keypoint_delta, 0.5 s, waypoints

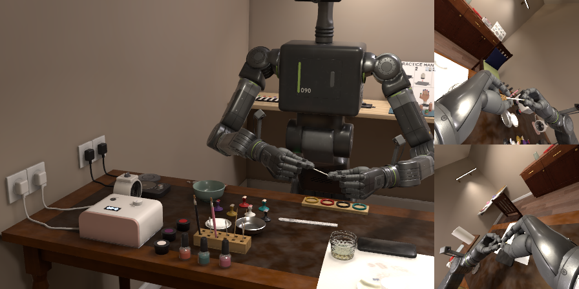R 256 449 1356, 96 21 -16, -16 -1 -99, 0, tips 15 39 124, 16 54 125, 6 44 70, -10 41 62, -22 40 56. L 318 470 1333, -96 3 29, 29 0 96, 0, tips 15 -37 124, 16 -57 125, 6 -44 69, -10 -41 62, -21 -40 56. Base. Camera 662, 0 28 96, 100 0 0

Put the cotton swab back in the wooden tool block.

R500500500500500500500500500t500501499i500498499m500500500r500500500l501500501 L500500500501500504499500496t500504500i499496500m500500504r500500503l500500503 B500500500
